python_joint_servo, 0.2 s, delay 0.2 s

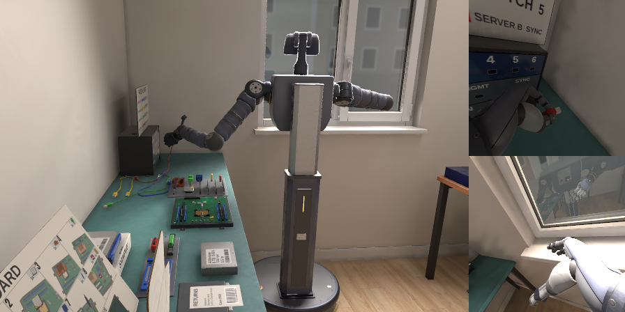R joints 64 66 -74 132 57 -30 90, 451 -72 279, -7 82 -57, 100 9 0, 96, tips 15 -12 123, 21 106 124, 4 106 125, -13 107 122, -28 104 102. L joints -31 36 46 95 47 -31 62, 386 678 110, 78 -15 -61, -22 -97 -4, 2, tips 16 -35 124, 16 -59 125, 7 -45 63, -10 -43 56, -22 -42 51. Torso joints 789. Base. Camera -1773 415 577, 97 -5 -25, -5 -100 1
right.servo_j([1.121, 1.157, -1.292, 2.303, 0.989, -0.527, 1.578])
right.gripper.move(0.096)
right.move_thumb(0.015, -0.012, 0.123)
right.move_index(0.021, 0.106, 0.124)
right.move_middle(0.004, 0.106, 0.125)
right.move_ring(-0.013, 0.107, 0.122)
right.move_little(-0.028, 0.104, 0.102)
left.servo_j([-0.546, 0.620, 0.805, 1.655, 0.825, -0.537, 1.081])
left.gripper.move(0.002)
left.move_thumb(0.016, -0.035, 0.124)
left.move_index(0.016, -0.059, 0.125)
left.move_middle(0.007, -0.045, 0.063)
left.move_ring(-0.010, -0.043, 0.056)
left.move_little(-0.022, -0.042, 0.051)
torso.move(0.789)
base.move(0.000, 0.000, 0.000)

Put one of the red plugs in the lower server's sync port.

right.servo_j([1.118, 1.160, -1.289, 2.311, 0.980, -0.529, 1.586])
left.servo_j([-0.553, 0.619, 0.809, 1.658, 0.831, -0.534, 1.078])
left.gripper.move(0.000)
left.move_thumb(0.017, -0.048, 0.120)
left.move_index(0.018, -0.045, 0.121)
left.move_middle(0.006, -0.046, 0.062)
base.move(0.036, 0.000, 0.006)
